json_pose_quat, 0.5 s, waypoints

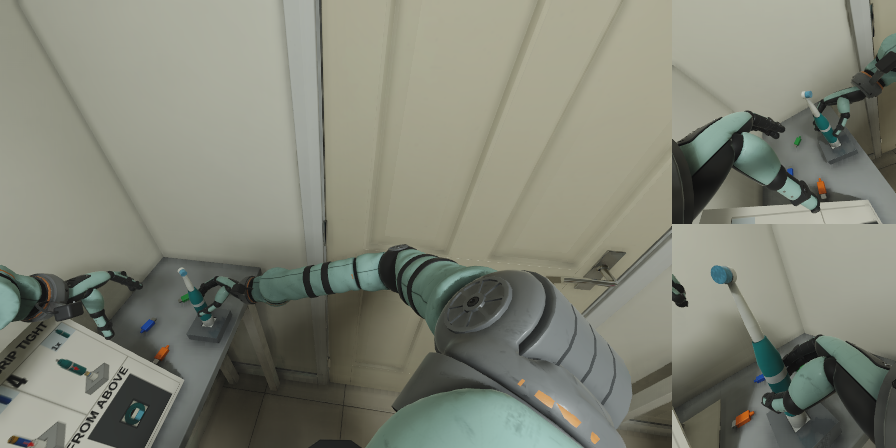R 555 -103 105, 20 89 -41, 98 -22 1, 34, tips 13 16 104, 17 62 105, 3 63 105. L 534 9 235, -10 -14 -99, -79 62 0, 81, tips 13 10 103, 20 -89 104, 5 -89 105. Base. Camera 57 -62 677, 54 -54 -64, -71 -71 0
{"right": {"position": [0.555, -0.103, 0.105], "rotation": [0.338, -0.653, -0.527, -0.427], "gripper": 0.034, "thumb": [0.013, 0.016, 0.104], "index": [0.017, 0.062, 0.105], "middle": [0.003, 0.063, 0.105]}, "left": {"position": [0.534, 0.009, 0.235], "rotation": [0.077, 0.435, -0.896, 0.038], "gripper": 0.081, "thumb": [0.013, 0.010, 0.103], "index": [0.020, -0.089, 0.104], "middle": [0.005, -0.089, 0.105]}, "base": [0.000, 0.000, 0.000]}

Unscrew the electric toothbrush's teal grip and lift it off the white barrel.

{"right": {"position": [0.554, -0.104, 0.103], "rotation": [0.149, -0.804, -0.231, -0.528], "index": [0.018, 0.063, 0.105]}, "left": {"position": [0.535, 0.010, 0.234], "rotation": [0.077, 0.435, -0.896, 0.039]}}
